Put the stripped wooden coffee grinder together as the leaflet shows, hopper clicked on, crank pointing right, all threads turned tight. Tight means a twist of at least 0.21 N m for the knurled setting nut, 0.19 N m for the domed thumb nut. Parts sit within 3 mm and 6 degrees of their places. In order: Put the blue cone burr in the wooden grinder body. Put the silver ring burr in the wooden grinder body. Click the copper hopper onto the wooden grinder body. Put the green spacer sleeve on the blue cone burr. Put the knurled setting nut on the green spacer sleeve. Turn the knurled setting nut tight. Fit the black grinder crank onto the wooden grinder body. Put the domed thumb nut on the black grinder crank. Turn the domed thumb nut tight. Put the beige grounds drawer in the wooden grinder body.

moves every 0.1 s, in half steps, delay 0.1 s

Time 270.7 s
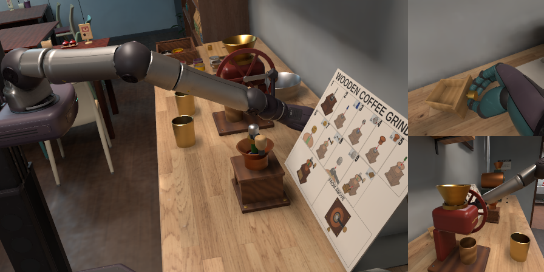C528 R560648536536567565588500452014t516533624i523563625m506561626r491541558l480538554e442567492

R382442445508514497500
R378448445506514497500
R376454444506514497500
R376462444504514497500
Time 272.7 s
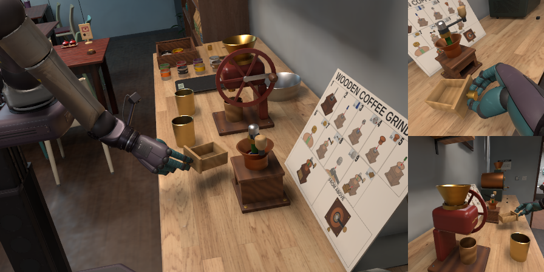C528 R466643478566566536547501412014t516533624i523563625m506561626r491541558l480538554e390532456

R483530385498544504500
R511532418498532504500
R535532455499518502500
R535524485499508502500
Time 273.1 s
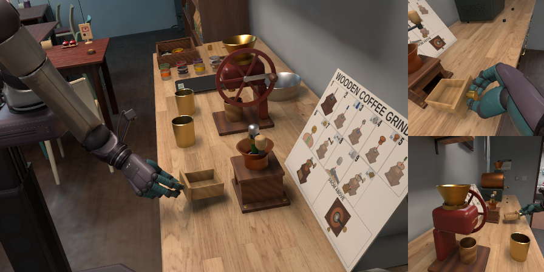C528 R465648460571568520527501404014t516533624i523563625m506561626r491541558l480538554e392536454

hold
hold
hold
hold
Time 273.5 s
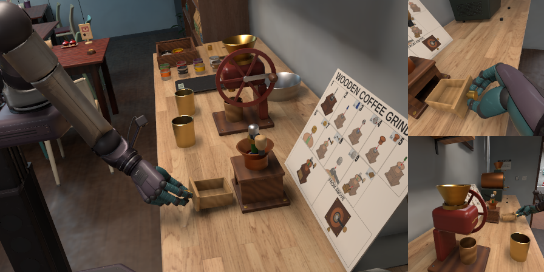C528 R469651458571568519525501403014t516533624i523563625m506561626r491541558l480538554e395538455

hold
hold
R498498504
hold
hold
R499498502
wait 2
R499500502498500490500
R496502503497498480500e481544467
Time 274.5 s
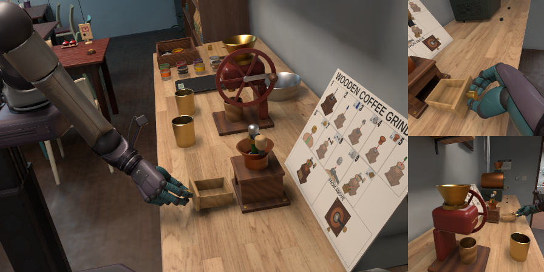C528 R469651459571568518525500403014t516533624i523563625m506561626r491541558l480538554e395538454

R496502503495496475500
R496500503495496475500
R496500503499498481500
hold
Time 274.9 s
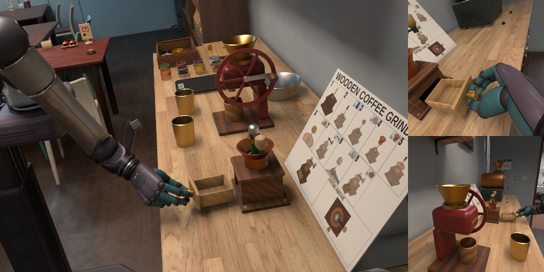C528 R469651459578559518526495404014t516533624i523563625m506561626r491541558l480538554e392546449

R497498501500500496500
R499498502
hold
hold
hold
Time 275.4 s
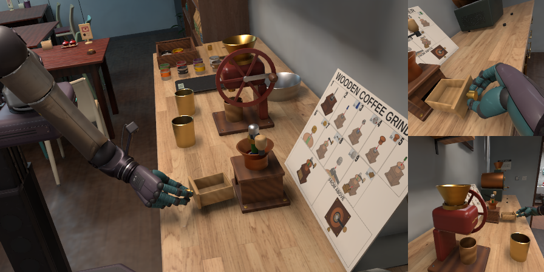C528 R469651459580557518526494404014t516533624i523563625m506561626r491541558l480538554e392547448

R502500501499500497500
R510502503
R521506504
R521514504
R514518503
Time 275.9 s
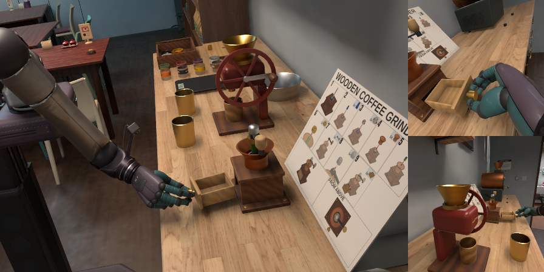C528 R471652459581556518526494404014t516533624i523563625m506561626r491541558l480538554e394549448

R511514501
R513506500
R513500498
R510496494500502500500
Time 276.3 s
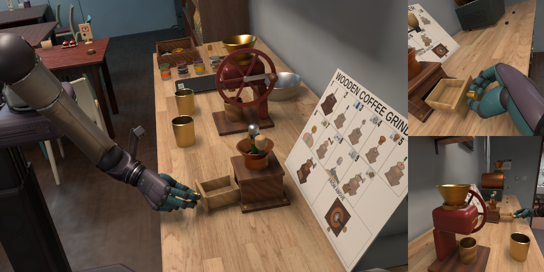C528 R474654459581556518526494404014t516533624i523563625m506561626r491541558l480538554e396552448

R506496505500514500500
R505496521500524500500
R508498531500526500500
R509498530500522500500
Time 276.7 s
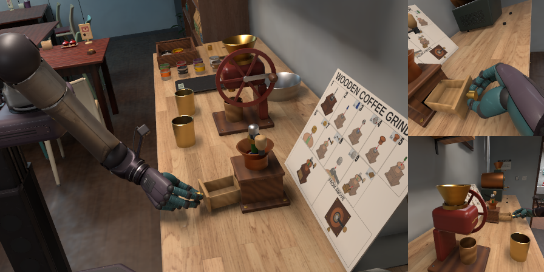C528 R475654460582556512518494402014t516533624i523563625m506561626r491541558l480538554e400553450

R508498520500514500500
hold
R500498504
hold
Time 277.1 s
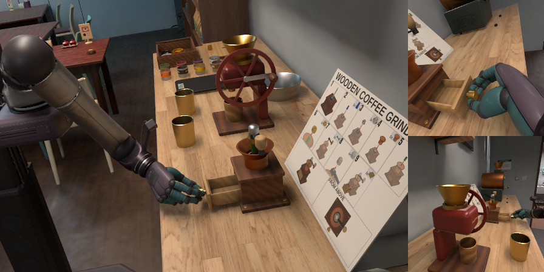C528 R477654463582556505511494401014t516533624i523563625m506561626r491541558l480538554e403554451

hold
R516498504
R533498506
R545498508
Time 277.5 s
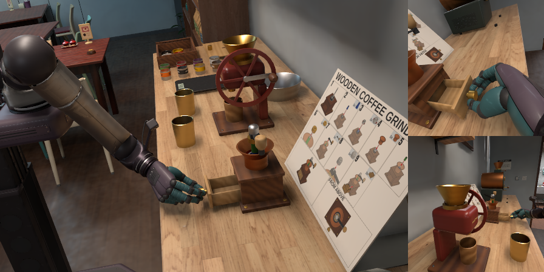C528 R479654463582556505510494401014t516533624i523563625m506561626r491541558l480538554e404554452

R550498508
R550498508e525510513
R552496509e523510512
R550498508
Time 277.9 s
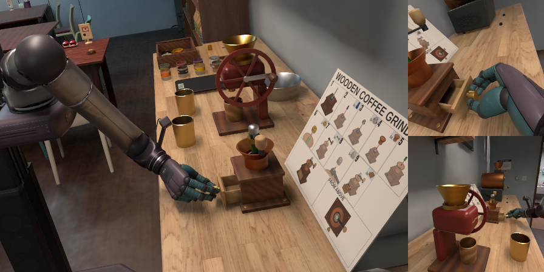C528 R488654465583556505511494401014t516533624i523563625m506561626r491541558l480538554e409556454

R545498508
R538498509
R529496506
R516496504
